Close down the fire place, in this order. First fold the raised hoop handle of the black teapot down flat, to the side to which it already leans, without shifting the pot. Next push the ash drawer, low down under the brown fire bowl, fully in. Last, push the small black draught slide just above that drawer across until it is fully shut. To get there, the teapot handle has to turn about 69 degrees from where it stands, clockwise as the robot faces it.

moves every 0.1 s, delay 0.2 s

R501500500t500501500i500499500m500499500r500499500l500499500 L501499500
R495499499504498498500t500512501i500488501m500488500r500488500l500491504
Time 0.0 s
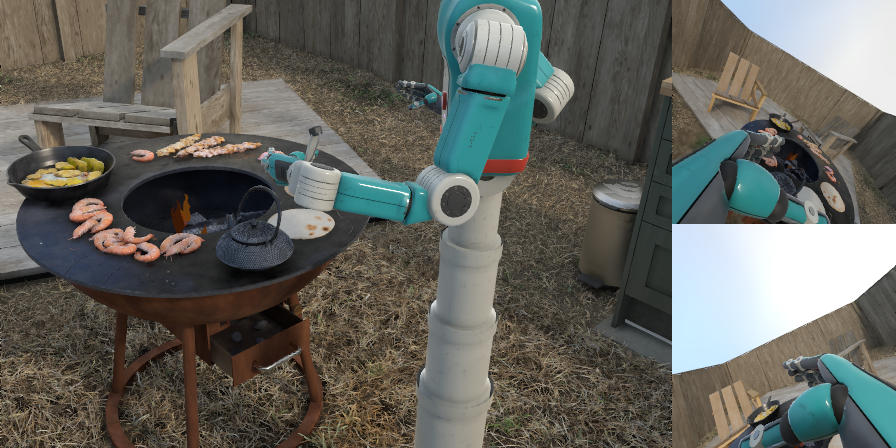C529 R539629627403499475477466591064t510492581i514569582m503570583r492570580l481569568e600612581 L484621528524512596597491477063t510508581i514431582m503430583r492430580l481431568e544625500

R484498497510495494500t500514501i500487501e505498515
R477497496514492491500t500512500i500489500m500488500r500489500l500492503e507496524
R475498495515491490500t500504500i500499500m500499500e504497524
R475498495516491490500t501518497i500491499m500494499r500496500l500496501
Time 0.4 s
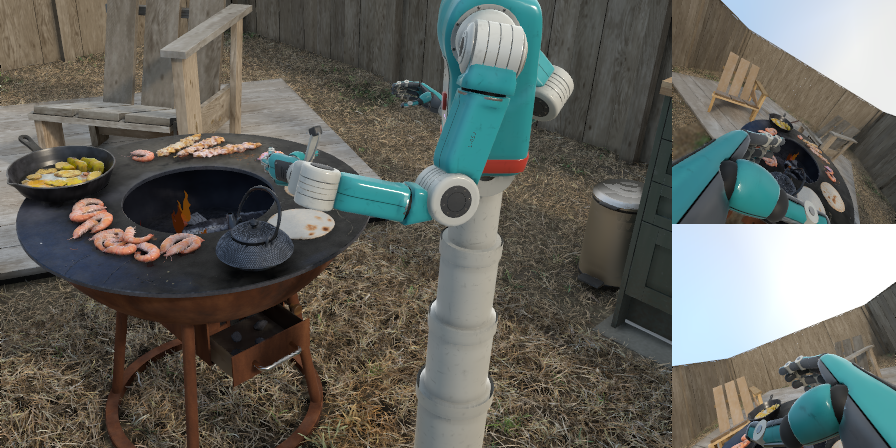C529 R533629626405509469468457585042t510505582i514556583m503558583r492558580l481560571e602612587 L484621528524512596597491477063t510508581i514431582m503430583r492430580l481431568e544625500

R474497494516491490500t500508500i500497500m500498500
R475497494515491490500t501518496i500490499m500493499
R475497494515492490500t500492501i500503500m500499500
R475498494516492490500m500501500
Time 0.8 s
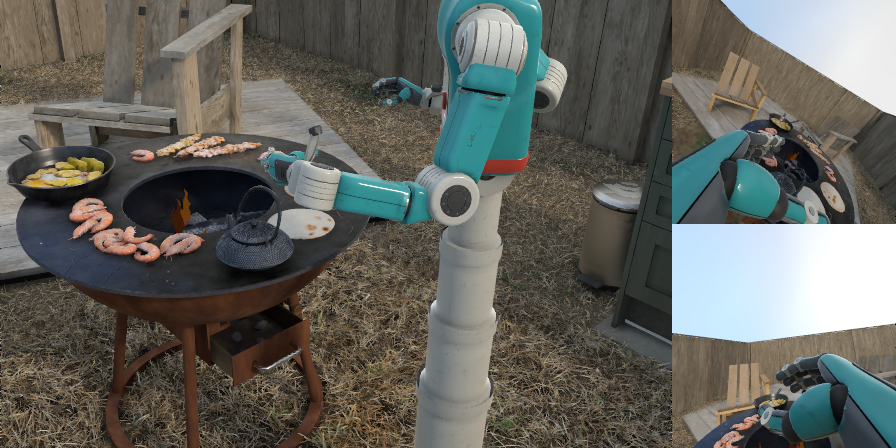C529 R522629623413530462451446568024t510518581i514550583m503553582r492554580l481556572e601611596 L484621528524512596597491477063t510508581i514431582m503430583r492430580l481431568e544625500

R474498494516491490500i500505500
R474497494515491490500
R475497494515492490500
R475497494515492490500
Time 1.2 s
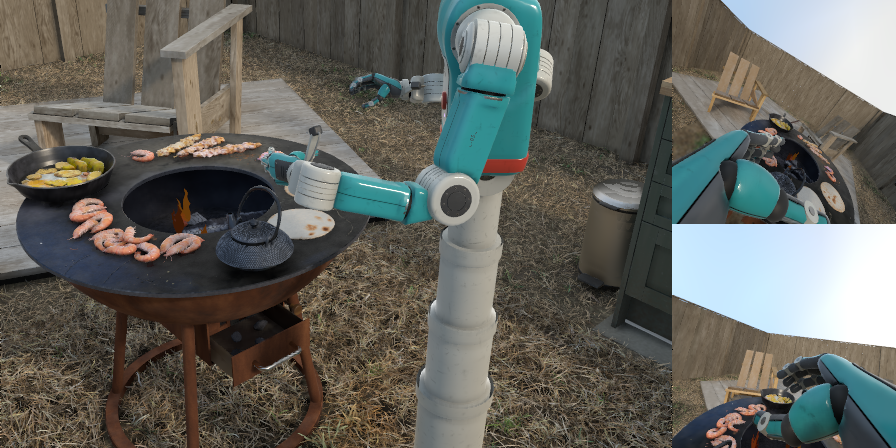C529 R511628620424551461436440548035t510509582i514554583m503554582r492554580l481556572e598609610 L484621528524512596597491477063t510508581i514431582m503430583r492430580l481431568e544625500

R474497493515491490500
R474497493516491490500
R474497493516491490500
R474497493515491491500
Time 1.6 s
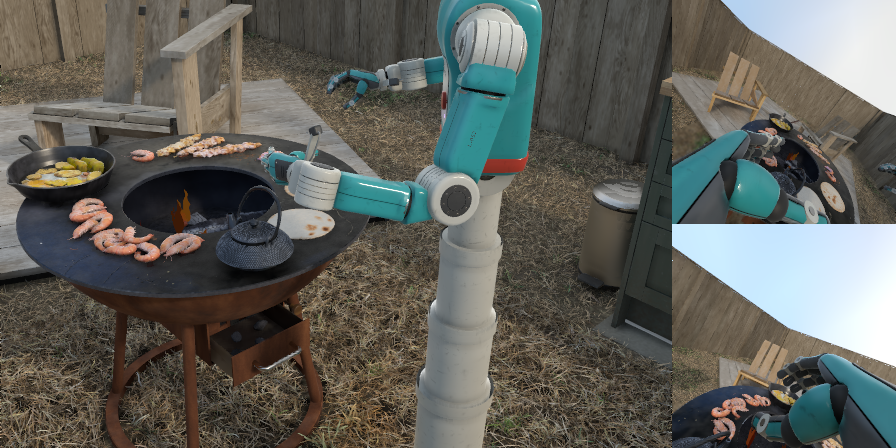C529 R501628618437570466422443526036t510508582i514554583m503554582r492554580l481556572e587601629 L484621528524512596597491477063t510508581i514431582m503430583r492430580l481431568e544625500

R474498492515491491500
R478498492513492491500
R484497494511495493500
R488497496509496495500 L502500499
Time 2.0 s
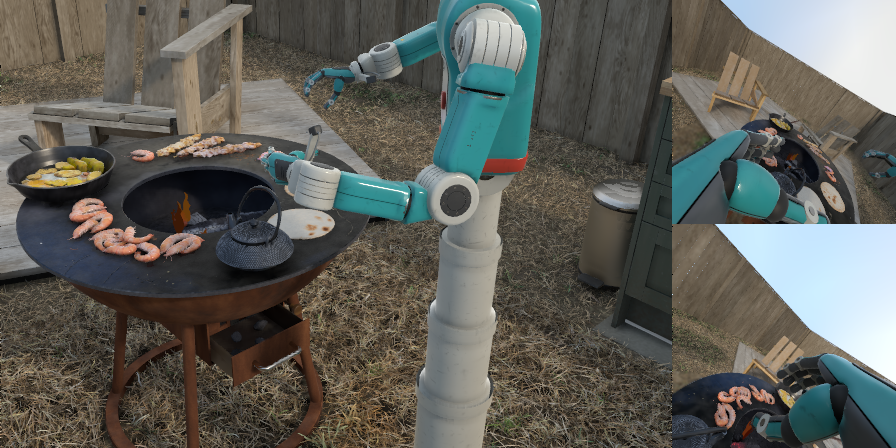C529 R490628615451583474413450504036t510508582i514554583m503554582r492554580l481556572e568587642 L484621528524512596597490477063t510508581i514431582m503430583r492430580l481431568e544625500

R490498498508496496500
R489498498508496495500
R485498495510495494500
R482498493511493493500
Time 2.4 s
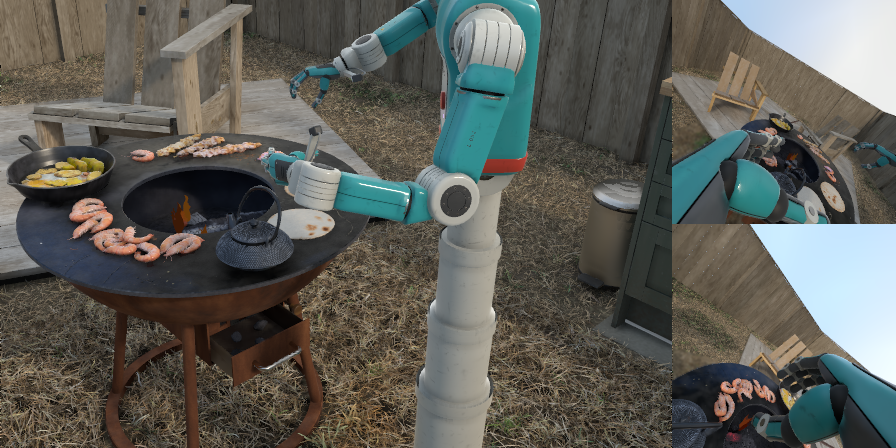C529 R485628615458589483410457494036t510508582i514554583m503554582r492554580l481556572e560583643 L484621528524512596597491477063t510508581i514431582m503430583r492430580l481431568e545625500

R479498492513492492500
R477497491514491491500
R483497491511493493500
R493498495505496497500
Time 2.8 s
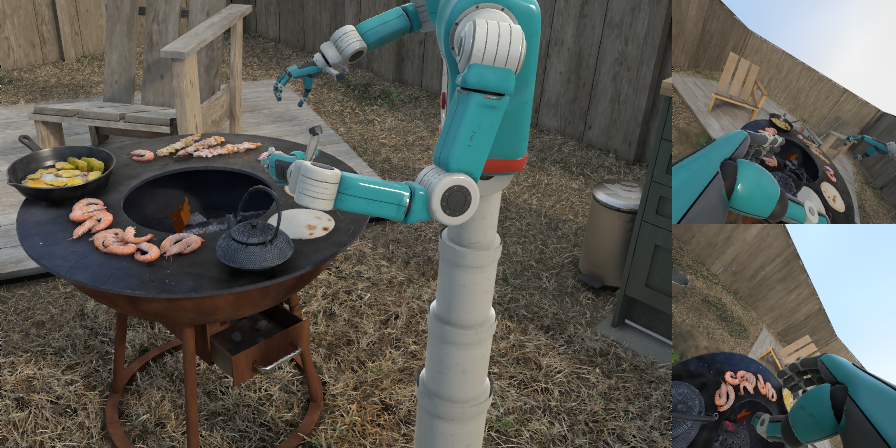C529 R476628613470595496407470478036t510508582i514554583m503554582r492554580l481556572e550588641 L484621528524512596597491477063t510508581i514431582m503430583r492430580l481431568e545625500

hold
hold
hold
R501499499
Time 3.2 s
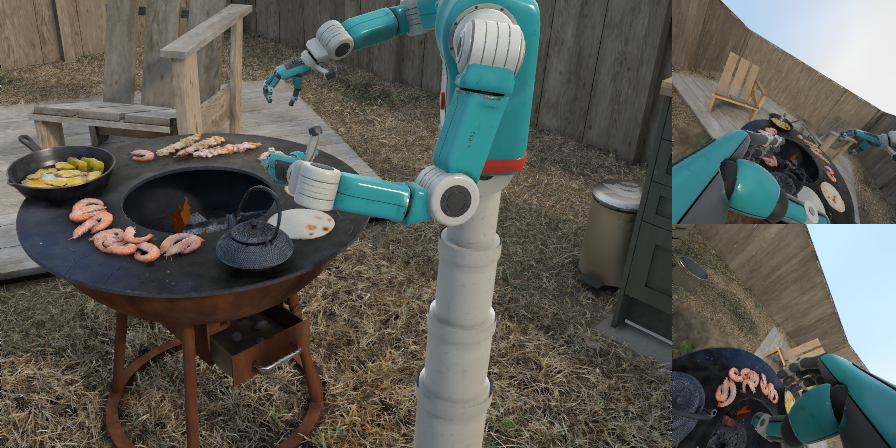C529 R474627612473596499407474473036t510508582i514554583m503554582r492554580l481556572e548589640 L484621528524512596597491477063t510508581i514431582m503430583r492430580l481431568e545625500

hold
R501498498
R502498497
hold
hold
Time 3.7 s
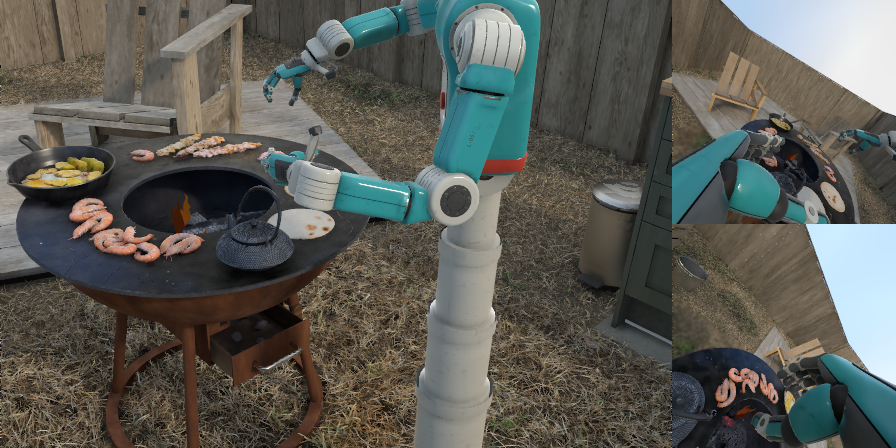C529 R474627611473596499407474473036t510508582i514554583m503554582r492554580l481556572e548589640 L484621528524512596597491477063t510508581i514431582m503430583r492430580l481431568e545625500

hold
R501500499 L501500499
R501504499e499509498 L501504499e499504497
R502510499e500517498 L501510499e499510495
R502517499e499523499 L501517499e499517494
R501522499e499526498 L501522499e499520495
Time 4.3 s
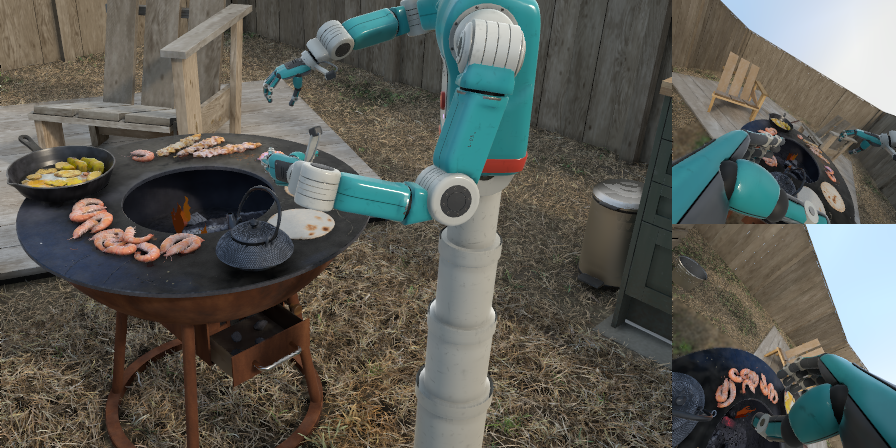C529 R474628611473596499407474473036t510508582i514554583m503554582r492554580l481556572e548592640 L484622528524512596597491477063t510508581i514431582m503430583r492430580l481431568e545627499

R501527499e498529498 L501527499e500521496
R501526499e499528498 L501526499e500521497
R502523499e499525499 L502523499e499521497
R502521499e499524499 L502521499e499521497
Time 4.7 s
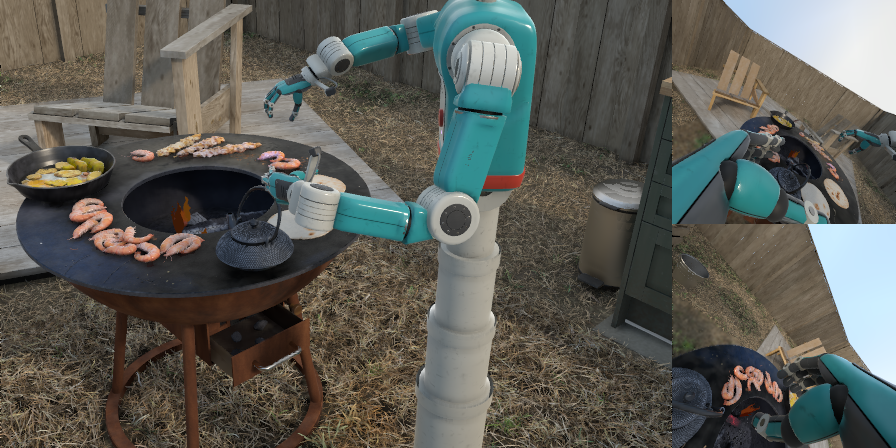C529 R474639611473596499407474473036t510508582i514554583m503554582r492554580l481556572e548603639 L484632528524512596597490477063t510508581i514431582m503430583r492430580l481431568e546636498

R501520499e498524499 L501521499e499521497
R501520499e498524499 L501521499e498521497
R502520499e498524499 L501520499e498521497
R502521499e499524499 L501521500e499521498
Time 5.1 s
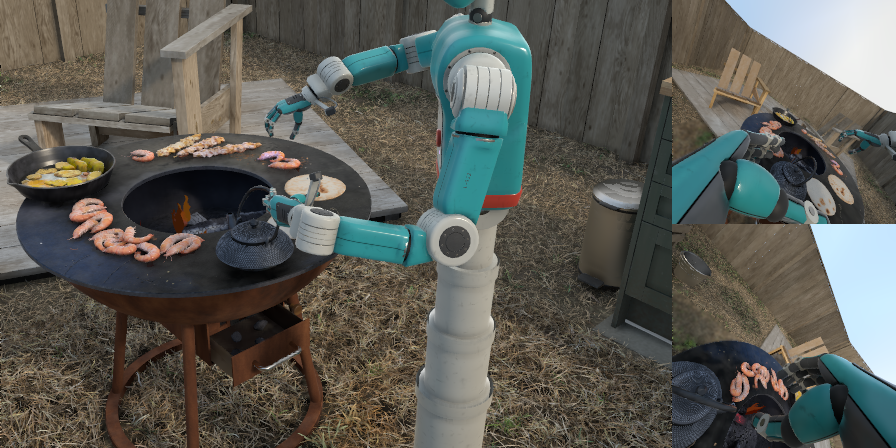C529 R474648611473596499407474473036t510508582i514554583m503554582r492554580l481556572e548612639 L484642528524512596597491477063t510508581i514431582m503430583r492430580l481431568e546645496

R501520499e498524499 L501520500e499521498
R501521499500500500500e498524499 L501521499e499521497
R502520499e498524499 L501521499e499521497
R502519499e499524499 L501520499e499520496
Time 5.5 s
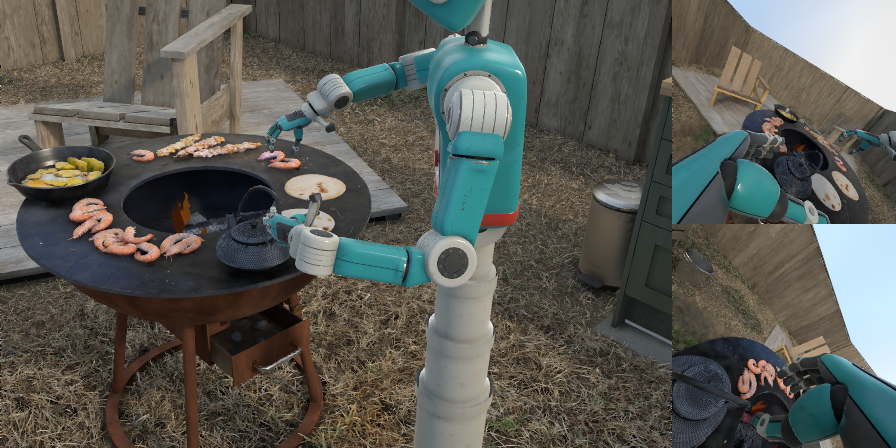C529 R474657611473596499407474473036t510508582i514554583m503554582r492554580l481556572e548622639 L484650528524512596597491477063t510508581i514431582m503430583r492430580l481431568e546654495

R501516500e499522500 L502516499e499520496
R501511500e498517500 L502510499e498516495
Re499510500 Le498507496
hold
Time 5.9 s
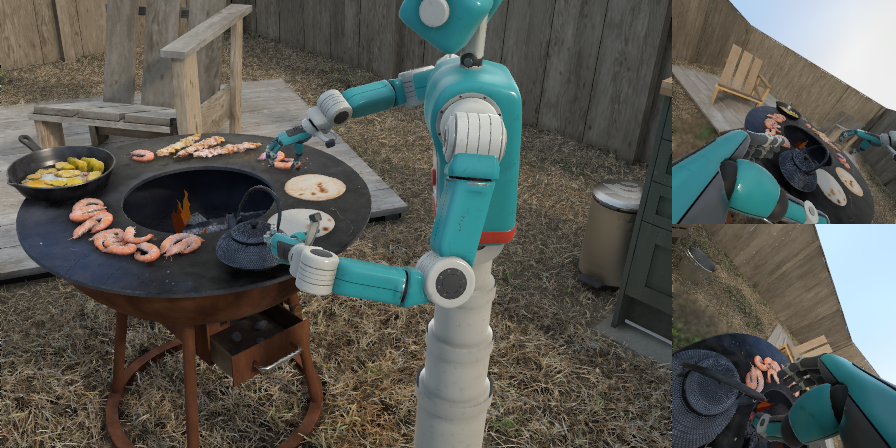C529 R474665611473596499407474474036t510508582i514554583m503554582r492554580l481556572e548631639 L484658528524512596597491477063t510508581i514431582m503430583r492430580l481431568e546662493

R502499499
L501500500
hold
hold
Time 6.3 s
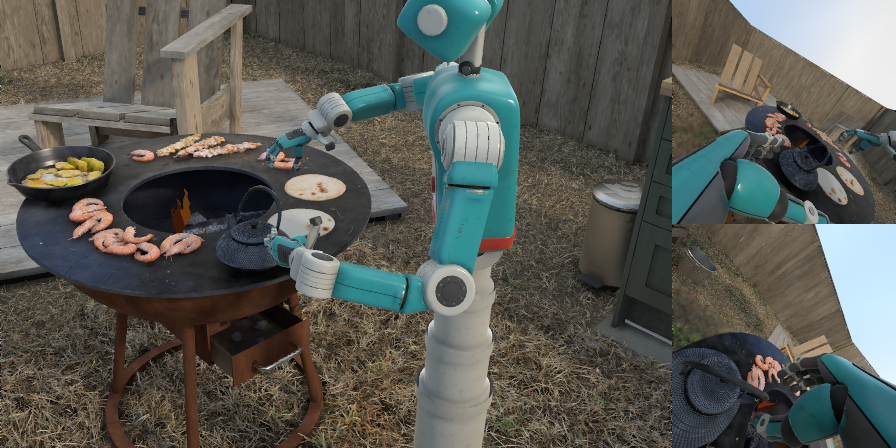C529 R474665611473596499407474473036t510508582i514554583m503554582r492554580l481556572e548631639 L484659528524512596597491477063t510508581i514431582m503430583r492430580l481431568e546662493

R495507497
R486517493500501500500
R483524491
R486525493
R491524497
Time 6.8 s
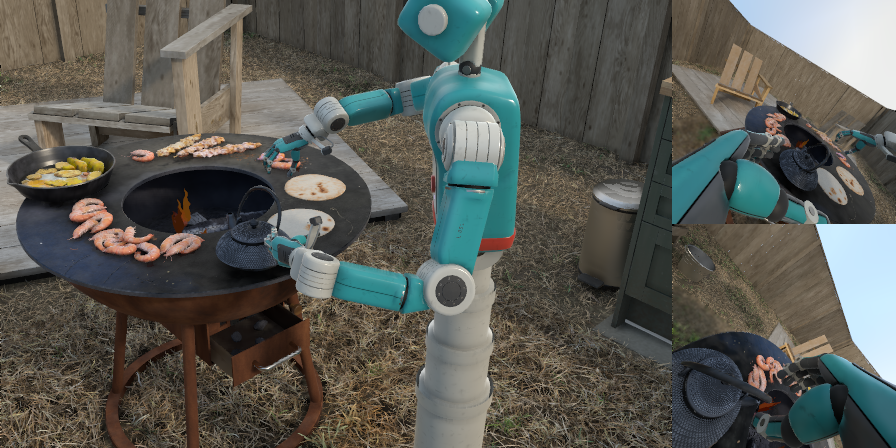C529 R470670610473596499407474474036t510508582i514554583m503554582r492554580l481556572e544637635 L484659528524512596597491477063t510508581i514431582m503430583r492430580l481431568e546662493

R494522499
R500520503499501502500
R508519508496501506500
R514518511493500508500
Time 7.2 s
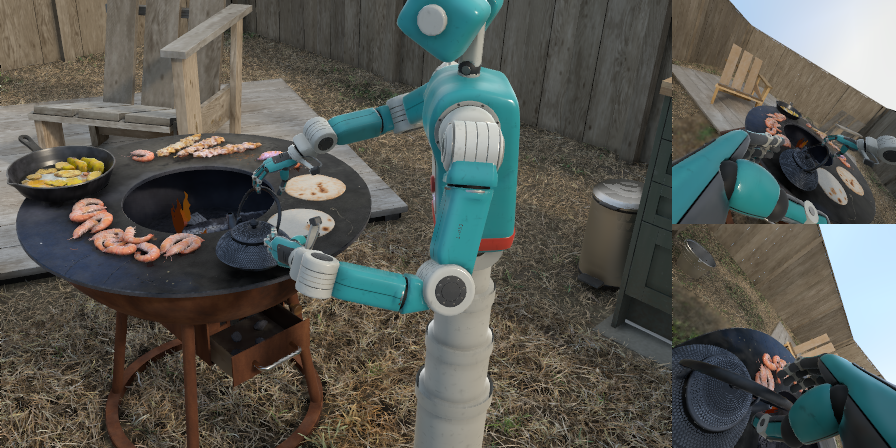C529 R466680609473596499407474474036t510508582i514554583m503554582r492554580l481556572e542642632 L484659528524512596597491477063t510508581i514431582m503430583r492430580l481431568e546662493

R516517512492500509500
R515518511492500510500
R513520509492500510500
R510521507492500510500
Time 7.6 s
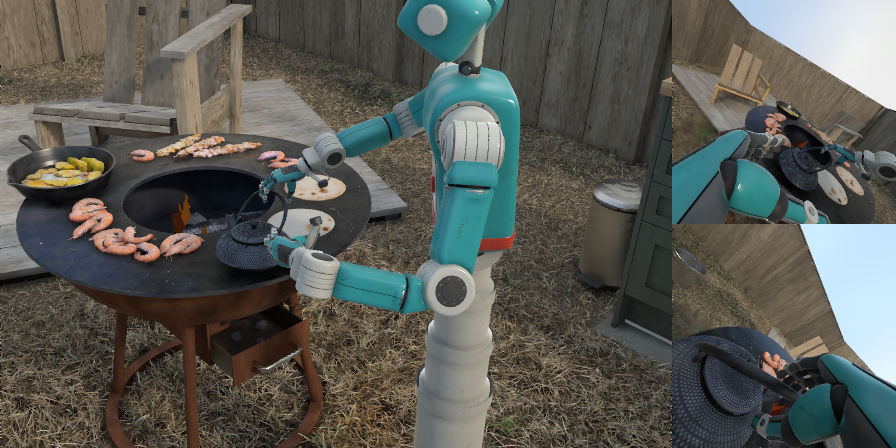C529 R471687613462592490411461478036t510508582i514554583m503554582r492554580l481556572e549643633 L484659528524512596597491477063t510508581i514431582m503430583r492430580l481431568e546662493

R508522506492500510500
R508519505493500508500
R508515504495500506500
R510510506497500504500
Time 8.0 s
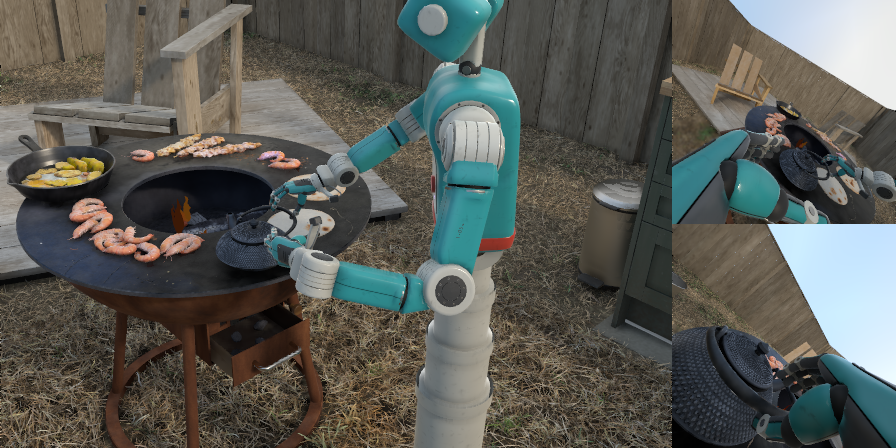C529 R474697616450584480417447484036t510508582i514554583m503554582r492554580l481556572e547645631 L484659528524512596597491477063t510508581i514431582m503430583r492430580l481431568e546662493

R513506509
R518502514
R523498518
R520497514
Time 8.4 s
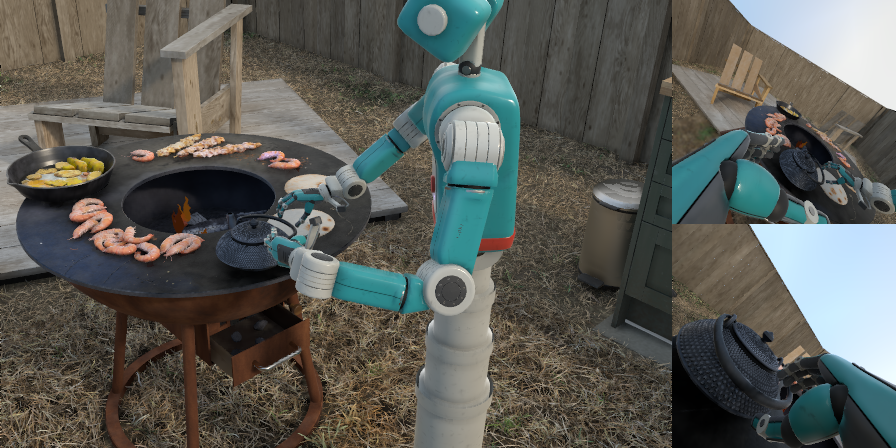C529 R478700620446581477420442486036t510508582i514554583m503554582r492554580l481556572e549646631 L484659528524512596597491477063t510508581i514431582m503430583r492430580l481431568e546662493

R510498506
R503499501
hold
hold
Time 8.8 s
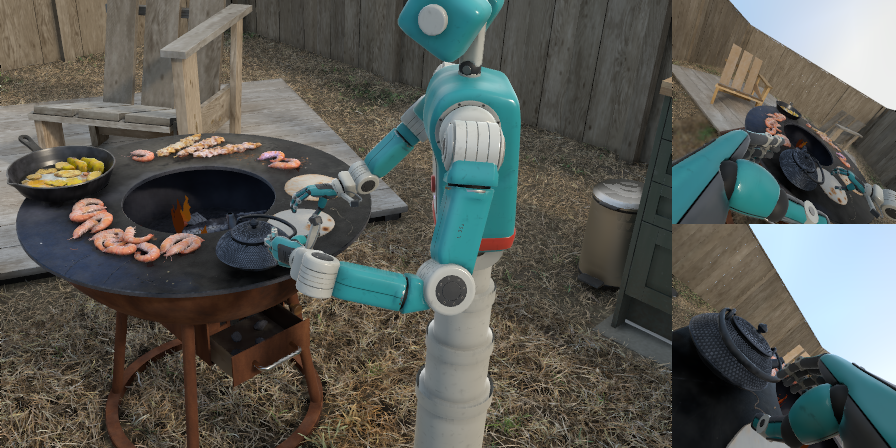C529 R484700625446581477419442486036t510508582i514554583m503554582r492554580l481556572e552644633 L484659528524512596597491477063t510508581i514431582m503430583r492430580l481431568e546662493

R519496497501505498500t500493500i500507500m500507500r500507500l500506499
R536492494502510495500t500484499i500515500m500516501r500516500l500512495
R542491492503511493500m500514500
R540494492503510493500i500508499
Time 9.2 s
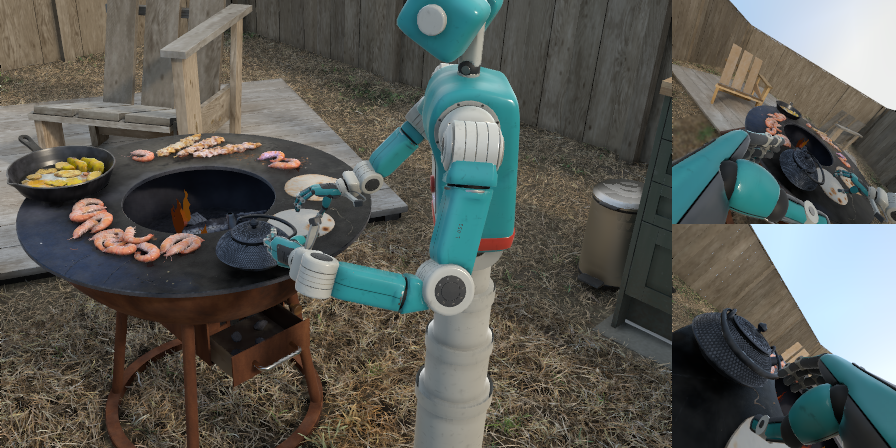C529 R491699624447583481417445491051t510501583i514562583m503562583r492562581l481562571e559641635 L484659528524512596597490477063t510508581i514431582m503430583r492430580l481431568e546662493

R542499492504510492500l500503499e534490499
R544503493504512492500e530490498
R546506493504513492500
R547509493504513492500
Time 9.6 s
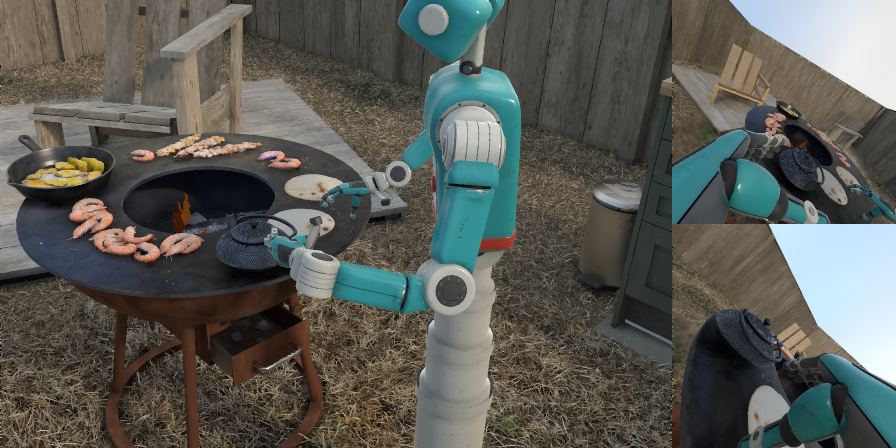C529 R508698622455589493411455502064t510492581i514569582m503570583r492570580l481569567e574637636 L484659528524512596597491477063t510508581i514431582m503430583r492430580l481431568e546662493

R546510493504512492500
R541509494503511493500
R526506496502507495500
R511502498
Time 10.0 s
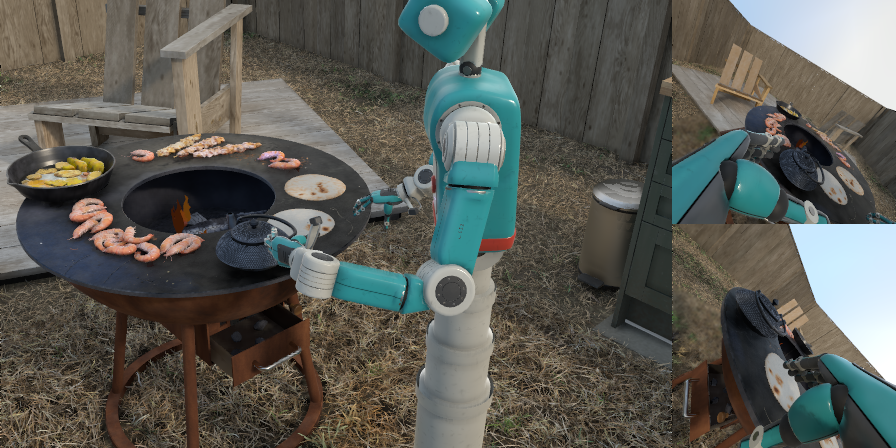C529 R527702620465593505408464516064t510492581i514570582m503570583r492570580l481569568e583634633 L484659528524512596597491477063t510508581i514431582m503430583r492430580l481431568e546662493

hold
hold
hold
hold
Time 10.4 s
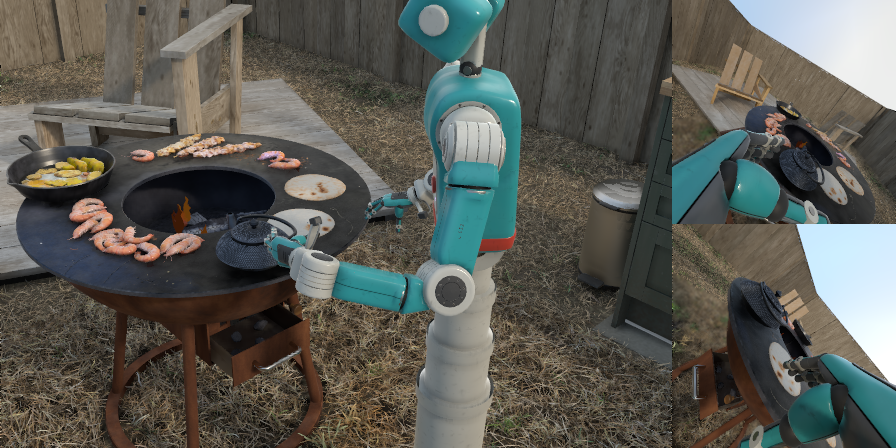C529 R529702619467594507408466518064t510492581i514570582m503570583r492570580l481569568e584634633 L484659528524512596597491477063t510508581i514431582m503430583r492430580l481431568e546662493

hold
R500500500
hold
hold
R501500500
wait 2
R501500499 L501500499
R501503499 L501503499
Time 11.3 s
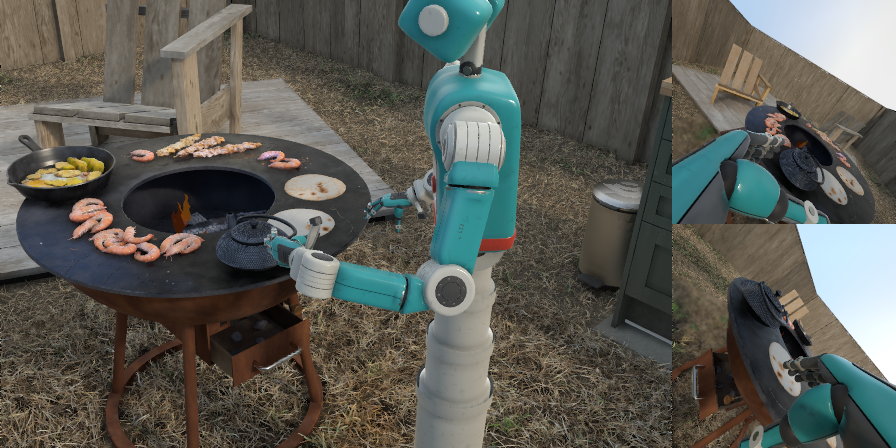C529 R529703620467594506408466518064t510492581i514570582m503570583r492570580l481569568e584634633 L484659528524512596597491477063t510508581i514431582m503430583r492430580l481431568e546662493

R501507500e500507499 L501507500e499506499
R501510500e500511500 L501511500e499511498
R501513500e500514500 L501514499e499515497
R501517499e500517500 L501517499e499518498
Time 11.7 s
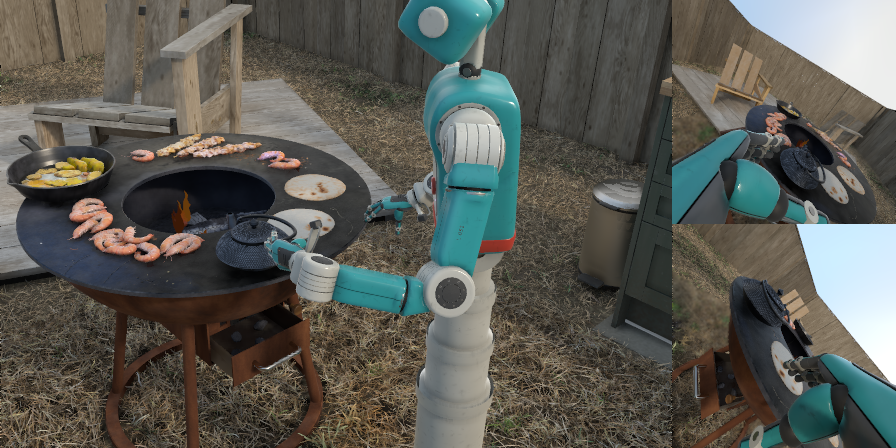C529 R529706620467594506408466518064t510492581i514570582m503570583r492570580l481569568e584637632 L484662528524512596597490477063t510508581i514431582m503430583r492430580l481431568e546664493

R501521499e499521499 L501520499e499521498
R501524500e499524498 L501523500e499522499
R501526500e500526497 L501526500e500522500
R501525500e500524497 L501525499e499522500
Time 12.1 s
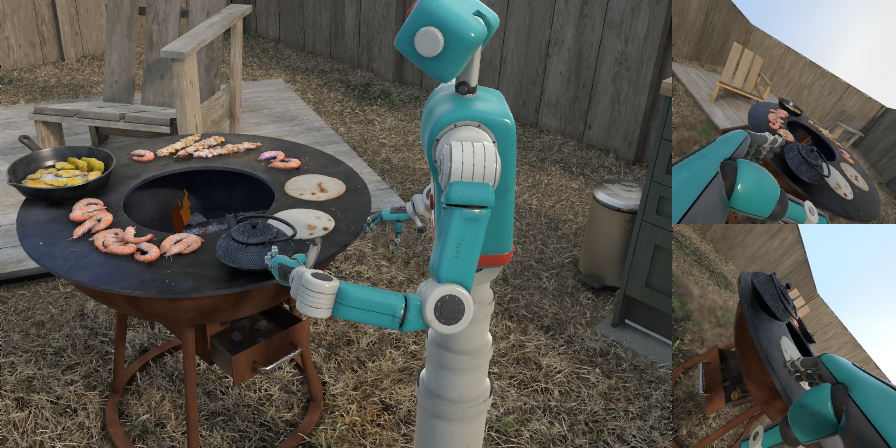C529 R529714619467594506408466518064t510492581i514570582m503570583r492570580l481569568e584646632 L484670528524512596597490477063t510508581i514431582m503430583r492430580l481431568e546673492

R500523499e499523498 L501523499e499521499
R501521499e499521499 L501521499e499521499
R501520500e499520500 L501521500e499521499
R501521500e499521500 L501521500e499521499
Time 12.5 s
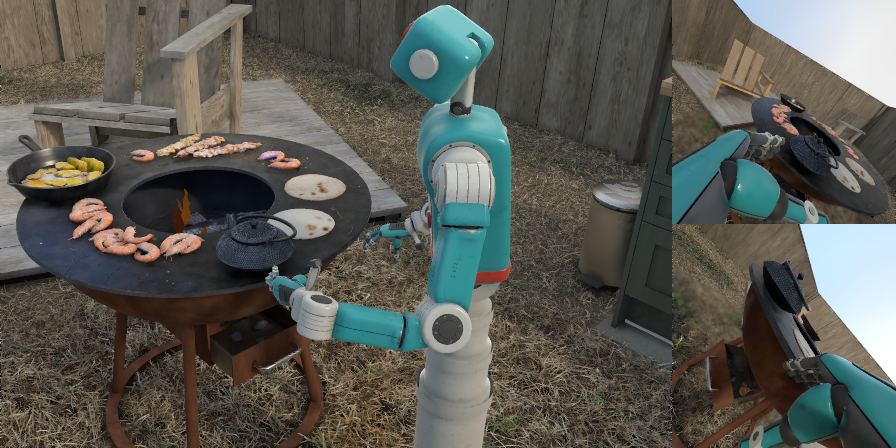C529 R529725619467594506408466518064t510492581i514570582m503570583r492570580l481569568e584655631 L484681528524512596597490477063t510508581i514431582m503430583r492430580l481431568e546682492

R501520500e499520500 L501520500e499521499
R501521499e499521499 L501520499e499521499
R501520499e499520500 L501520499e499521499
R501521500e499521499 L501521499e499521499
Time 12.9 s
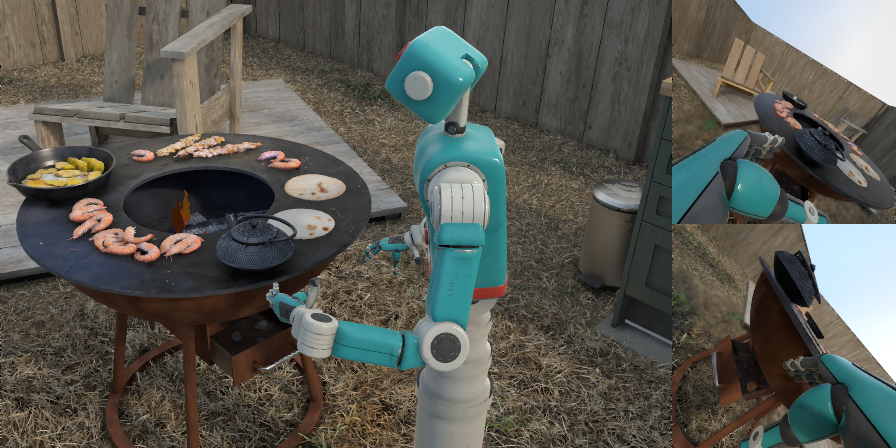C529 R530733619467594506408466518064t510492581i514570582m503570583r492570580l481569568e584664631 L484690528524512596597490477063t510508581i514431582m503430583r492430580l481431568e546690491

R501521500e499520499 L500521500e499521499
R500520500e499520499 L500520500e499521499
R500519500e499520500 L501520500e499521499
R501520500e499520500 L501520499e499521499
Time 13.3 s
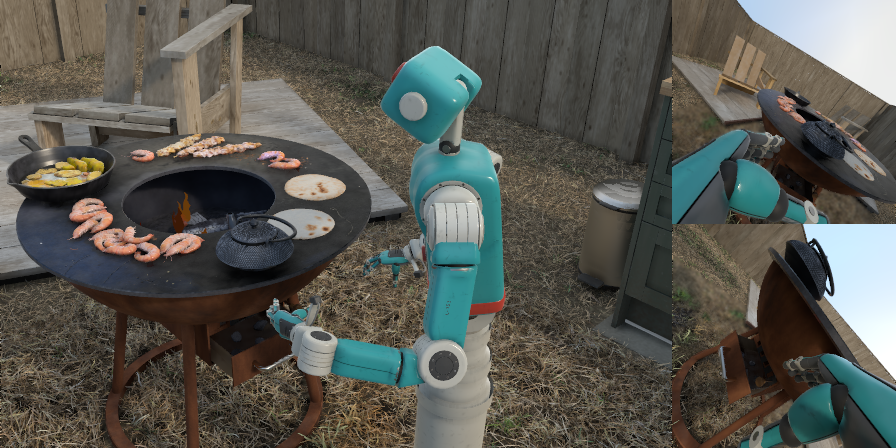C529 R529742619467594506408466518064t510492581i514570582m503570583r492570580l481569568e584673630 L484699528524512596597491477063t510508581i514431582m503430583r492430580l481431568e546699491

R501520499e499520500 L501520499e499521499
R501521499e499521499 L501521500e499521499
R501521500e499521499 L501521500e499521499
R501521500e499520499 L501521500e499521499
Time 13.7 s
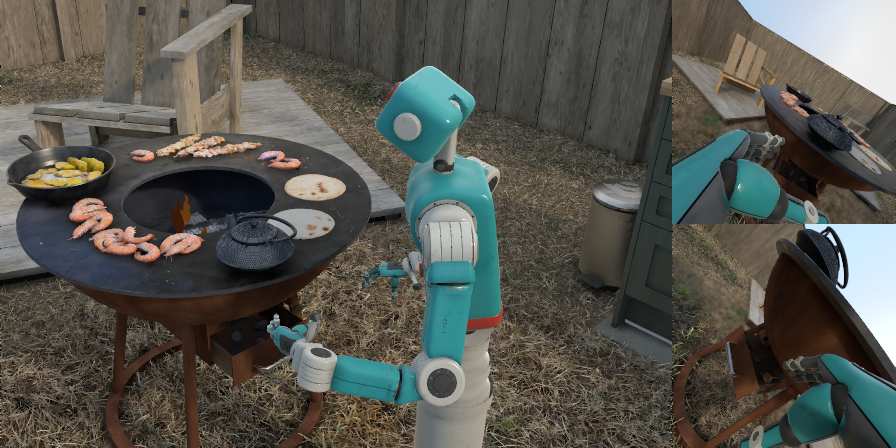C529 R530751619467594507408466518064t510492581i514570582m503570583r492570580l481569568e583681630 L484707528524512596597491477063t510508581i514431582m503430583r492430580l481431568e546708490

R501520500500500499500e499520500 L501520499e499521499
R500521500e499521499 L501521499e499521499
R500520500e499521499 L501521500500500499500e499521499
R501521500e499521499 L501521500e499521499
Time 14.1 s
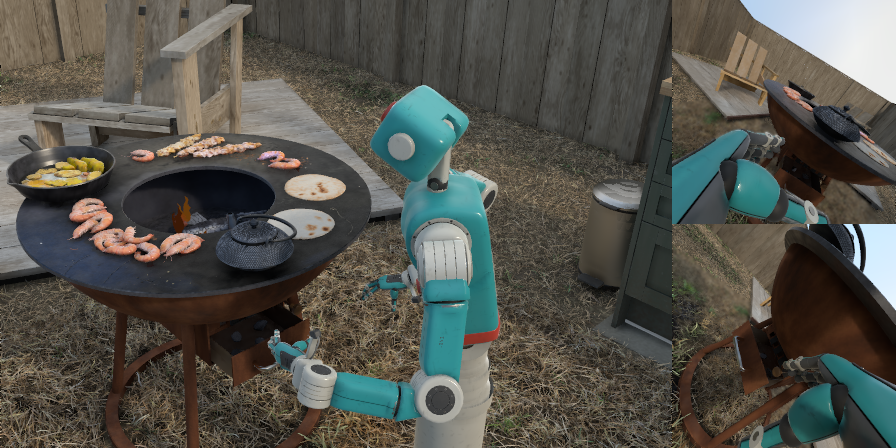C529 R530760619468594506407467518064t510492581i514570582m503570583r492570580l481569568e583689630 L484716528524512596597491477063t510508581i514431582m503430583r492430580l481431568e546717490

R501520500e498520499 L501520500e499521499
R500520500e498521499 L501520500e499521499
R500520500e499521499 L501520500e499521499
R501521499e499521498 L501520499e499521499
